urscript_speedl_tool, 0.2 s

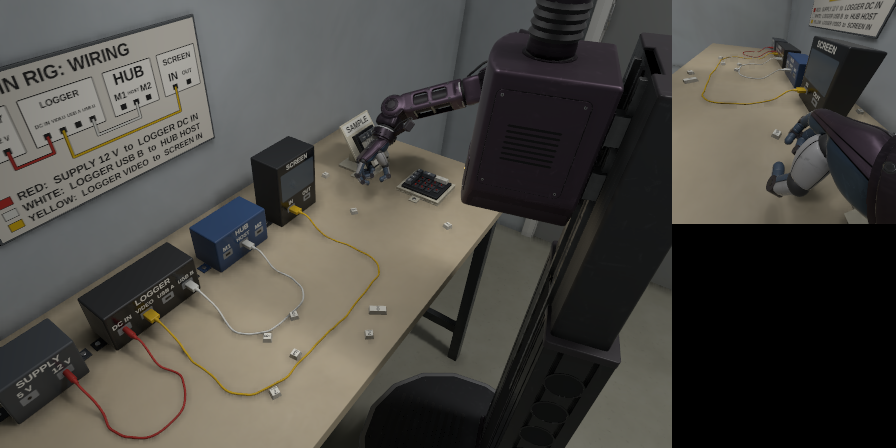R 103 677 1003, 19 86 -48, -94 1 -35, 16, tips 14 19 90, 14 60 91, 6 36 62, -8 33 56, -18 33 50. Base. Camera 730, 0 63 78, 100 0 0

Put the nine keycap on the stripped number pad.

speedl(in_tool([0.002, 0.162, 0.029, -0.19, 0.10, 0.32]), a=5)
rq_move(203)
set_thumb([0.000, 0.000, 0.000])
set_index([0.000, 0.000, 0.000])
set_middle([0.000, 0.000, 0.000])
set_ring([0.000, 0.000, 0.000])
set_little([0.000, 0.000, 0.000])
set_base([0.000, 0.000, 0.00])
